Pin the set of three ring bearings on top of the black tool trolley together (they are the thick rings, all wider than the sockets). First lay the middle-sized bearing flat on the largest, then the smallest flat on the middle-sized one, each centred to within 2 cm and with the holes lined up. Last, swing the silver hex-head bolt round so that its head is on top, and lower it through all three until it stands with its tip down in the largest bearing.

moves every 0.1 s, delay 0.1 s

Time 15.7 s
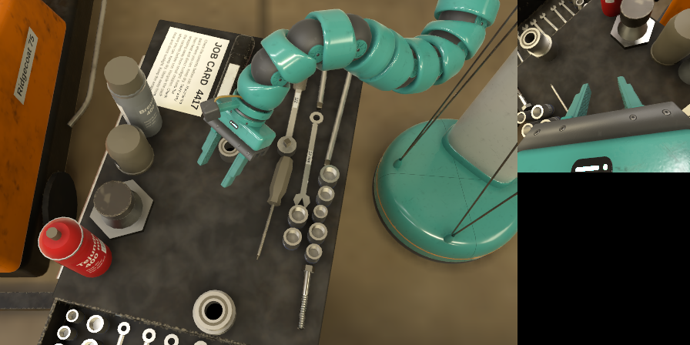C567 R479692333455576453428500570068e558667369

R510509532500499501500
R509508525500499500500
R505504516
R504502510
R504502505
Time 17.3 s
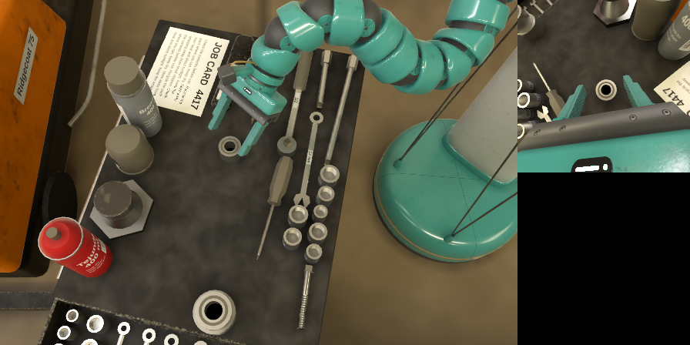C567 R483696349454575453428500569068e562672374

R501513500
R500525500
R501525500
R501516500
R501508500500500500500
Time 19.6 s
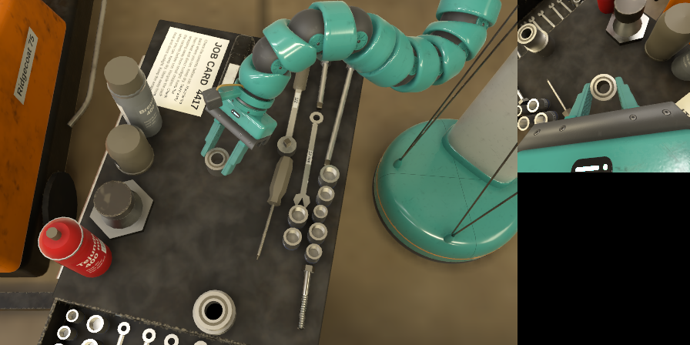C567 R478691330455576453428500569042e556665369

R495493447499501501500
R498494446
R499494446
R501495447
R504495447
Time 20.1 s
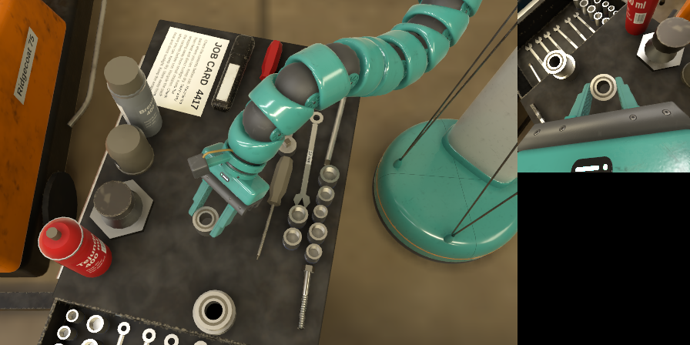C567 R475689301455576454429500570042e548656362

R506494447499501501500
R508495450
R509495454
R508495464
R507495474
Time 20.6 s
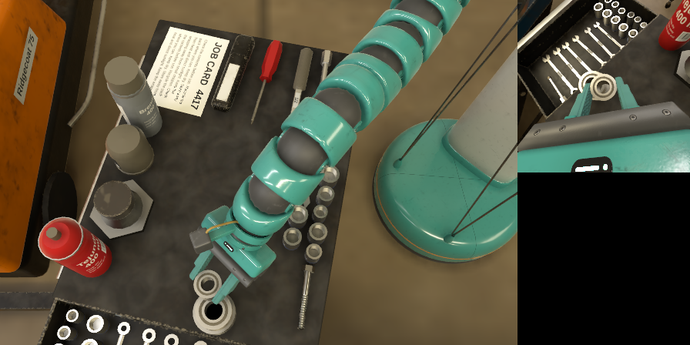C567 R478688276454576454429499571042e543642350

R505495483
R504498490
hold
hold
hold
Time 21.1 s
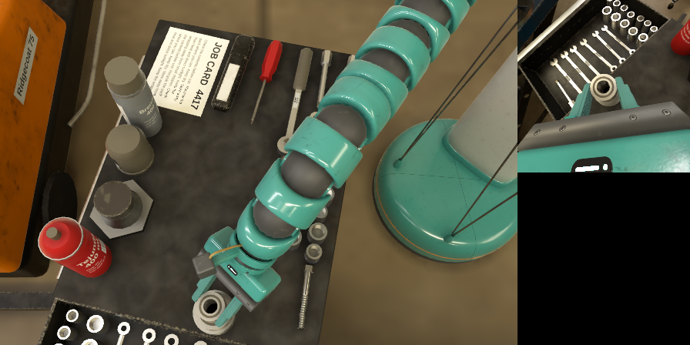C567 R479687271454576454429500571042e543638346

hold
R502505500
R502510500
R502511500
R502507500500500500522
R503503500
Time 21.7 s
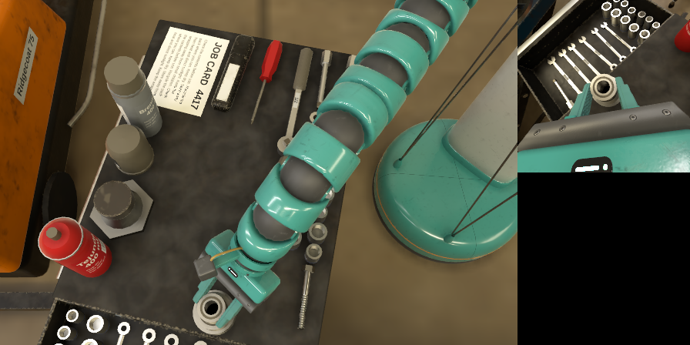C567 R479691271454576454429500571042e543640346

hold
hold
hold
hold
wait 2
R502488501
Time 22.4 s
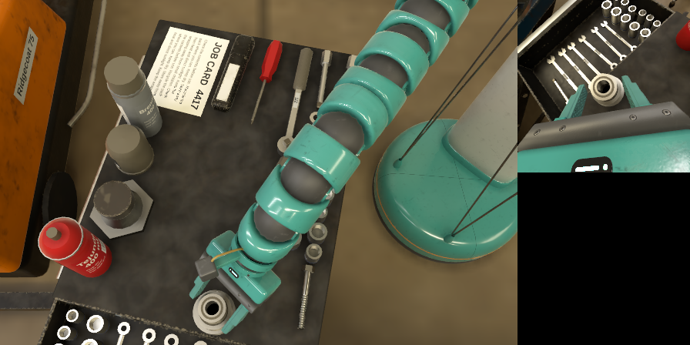C567 R479692271454576454429500571064e543641346

R505478501501499500500
R512480503503496499500
R520488505505492497476
R529500507507489496500e499491508
R534509510509487495500
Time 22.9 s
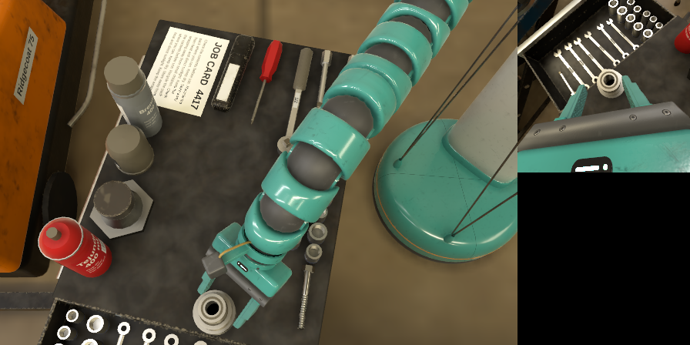C567 R486685273461580455423498563061e544636348

R537515512510485495500
R537516514510485494500
R537516516510485494500
R537516519511485494500
R536515519511485495500
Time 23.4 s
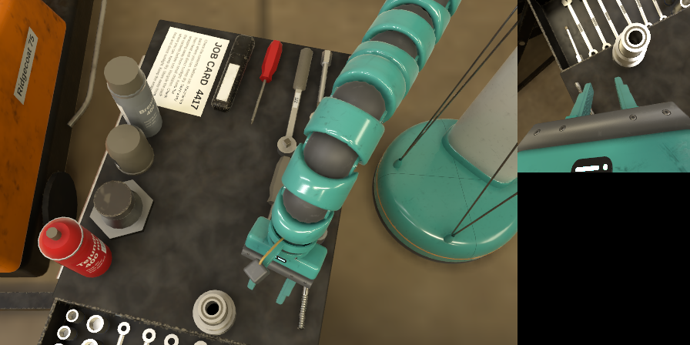C567 R505693281480590462408497540040e546637353

R535514520510485495500
R530512519509487495500
R525510517508490495500
R519507512506493497500
R512504508504495498500
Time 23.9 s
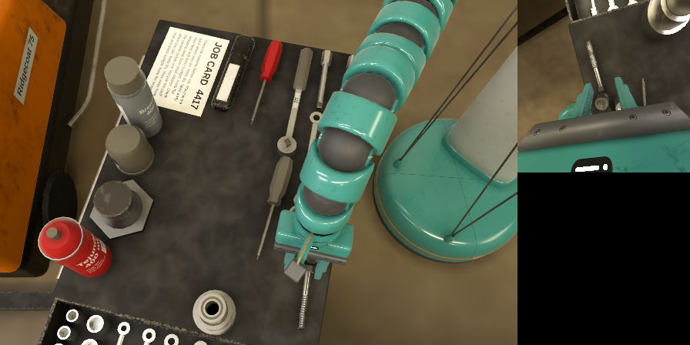C567 R518698289493596472402499520040e549637356

R508502505502497498500
R506501503501498499500
hold
hold
hold
R503508501501499500500
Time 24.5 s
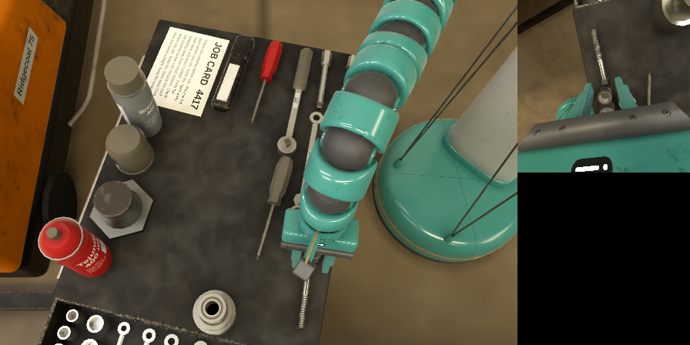C567 R520699291496596474401500517040e549637357

R503516501501498500500
R503519501
R501517500
R501512500
R501508500
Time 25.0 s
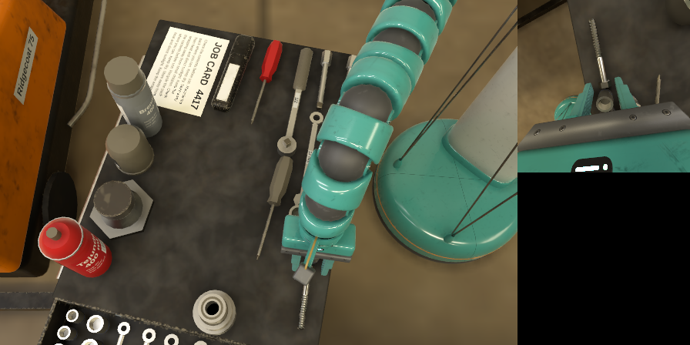C567 R521708291496597475401500515040e549641356

hold
R501501501
R502500501500500500472
hold
R501499500
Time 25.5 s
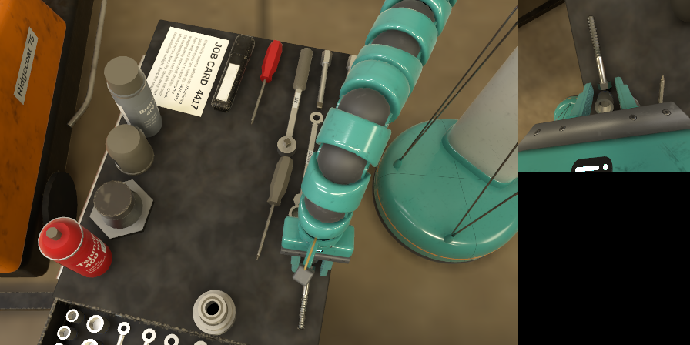C567 R521710291496597475401500515040e549641357

hold
hold
hold
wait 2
R501485500
R500472500501499501500
